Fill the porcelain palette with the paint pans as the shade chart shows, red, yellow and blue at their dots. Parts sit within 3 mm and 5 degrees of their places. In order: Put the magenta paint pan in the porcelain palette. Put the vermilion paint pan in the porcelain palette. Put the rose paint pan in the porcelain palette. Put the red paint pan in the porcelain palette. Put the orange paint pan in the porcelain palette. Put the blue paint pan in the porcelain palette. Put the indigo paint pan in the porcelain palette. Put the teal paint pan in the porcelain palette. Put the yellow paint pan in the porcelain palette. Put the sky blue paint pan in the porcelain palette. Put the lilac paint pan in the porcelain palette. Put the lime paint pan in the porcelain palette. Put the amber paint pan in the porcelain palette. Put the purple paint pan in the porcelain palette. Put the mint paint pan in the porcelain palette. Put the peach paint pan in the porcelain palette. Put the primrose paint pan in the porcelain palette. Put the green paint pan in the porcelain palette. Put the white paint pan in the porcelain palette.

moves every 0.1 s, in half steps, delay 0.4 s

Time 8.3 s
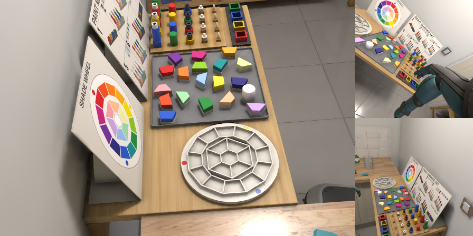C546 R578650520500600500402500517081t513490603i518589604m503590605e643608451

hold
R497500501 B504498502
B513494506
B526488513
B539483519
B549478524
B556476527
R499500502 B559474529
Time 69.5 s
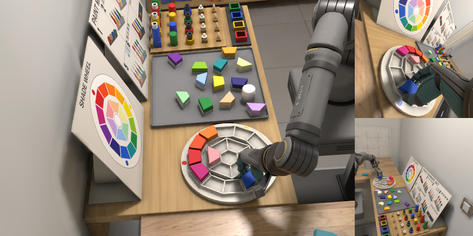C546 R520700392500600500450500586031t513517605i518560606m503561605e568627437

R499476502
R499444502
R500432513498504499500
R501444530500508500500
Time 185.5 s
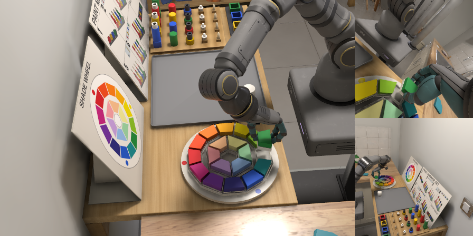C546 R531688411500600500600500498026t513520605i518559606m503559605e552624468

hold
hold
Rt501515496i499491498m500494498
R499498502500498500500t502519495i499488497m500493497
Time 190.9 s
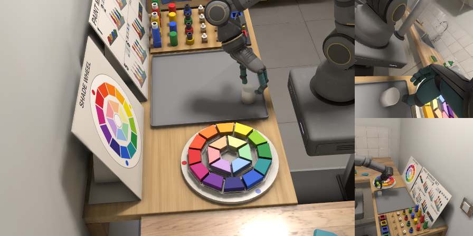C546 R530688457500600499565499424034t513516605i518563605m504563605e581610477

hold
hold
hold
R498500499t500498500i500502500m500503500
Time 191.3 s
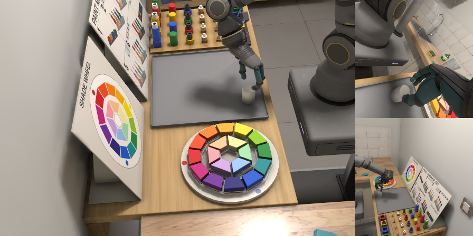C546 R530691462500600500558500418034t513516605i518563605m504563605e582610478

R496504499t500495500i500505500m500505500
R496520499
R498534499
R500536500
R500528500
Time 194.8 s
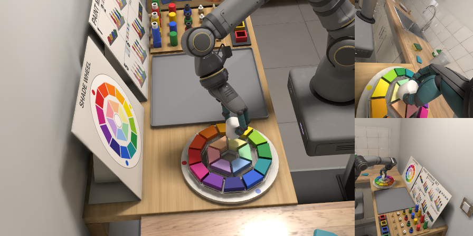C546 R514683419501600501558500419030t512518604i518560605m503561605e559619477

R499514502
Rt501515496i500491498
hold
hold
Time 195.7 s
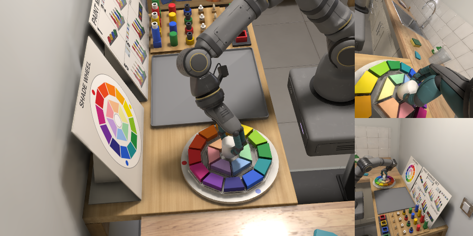C546 R510689410500600500558500418030t512518604i518560605m503561606e553623475

R499520502
R501518503
R499514502
hold
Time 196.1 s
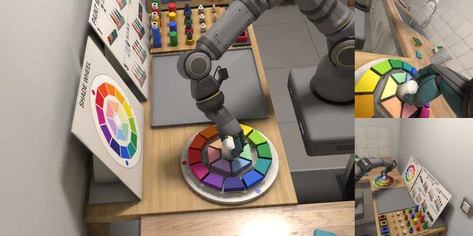C546 R510693410500600500558500418030t512518604i518560605m503561606e552624475

hold
Rt501513497i499492498
hold
hold
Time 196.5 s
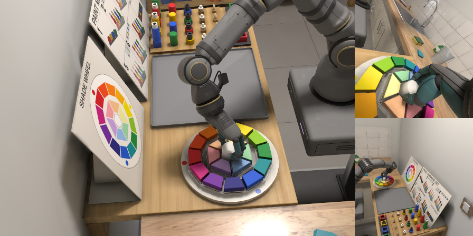C546 R510696410500600500558500418030t512518604i518560605m503561605e551624475

Rt500507499i500496499m500497499
Rt500501500i501500500m500500501
Rt500499500i500501500m500501500
Rt500499500i500502500m500502500
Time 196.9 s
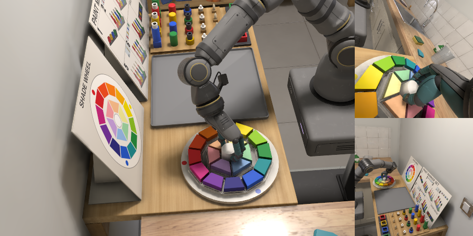C546 R510697410500600500558500418030t512518604i518560605m503561605e551625475

Rt500498500i500502500m500502499
Rt500498500i500503500m500503500
Rt500492500i500508500m500508500
Rt500488500i500513500m500512500
Ri500510501
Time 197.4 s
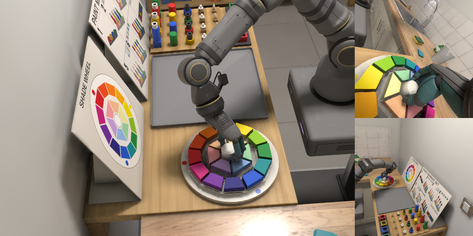C546 R510696410500600500558500418034t512516605i518562605m503562606e551625475

Ri499506500
hold
hold
R499482502
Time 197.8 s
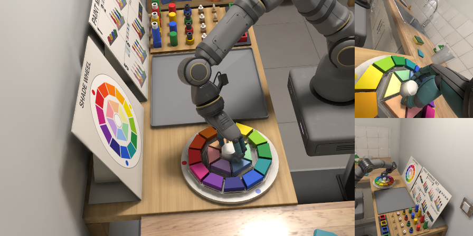C546 R510696410500600500558500418048t512509605i518570605m503570606e551625475

R499450502m501500500
R504410506
R511380515
R525376529
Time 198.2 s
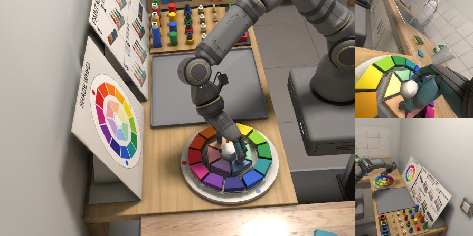C546 R510696410500600500558500418060t512503605i517576605m503576605e551625475

R540394547
R554424565
R565452578
R566474580
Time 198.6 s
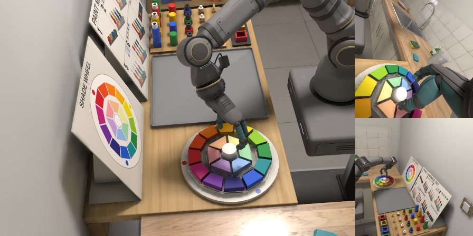C546 R511683411500600500558500418060t512503605i517576605m504576605e556621475

R561488572
R547496556
R532500540
R517502523
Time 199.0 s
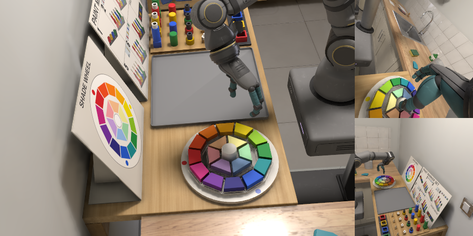C546 R521667423499600500558500418060t512503605i517576605m504576605e571613476

R506502513
hold
hold
hold
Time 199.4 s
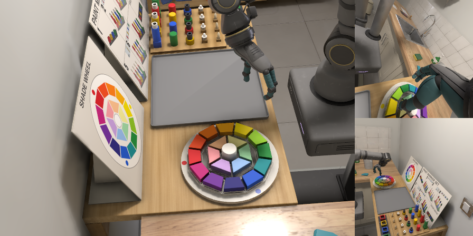C546 R529666432500600500558500418060t512503605i517576605m504576605e586609471

hold
hold
hold
hold
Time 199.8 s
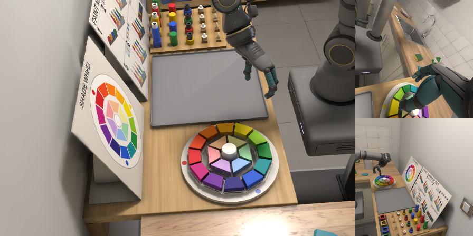C546 R530666433500600500558500418060t512503605i517576605m504576605e587609471

hold
hold
hold
hold
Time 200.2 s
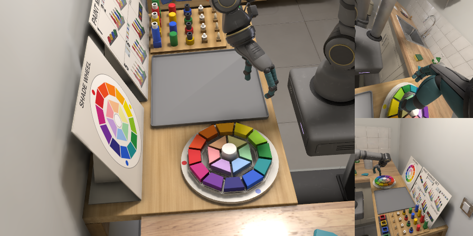C546 R530666433500600500558500418060t512503605i517576605m504576605e587609471

hold
hold
hold
hold
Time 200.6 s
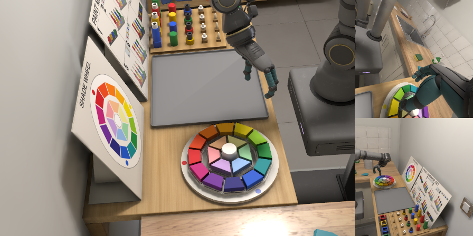C546 R530666433500600500558500418060t512503605i517576605m504576605e587609471

done
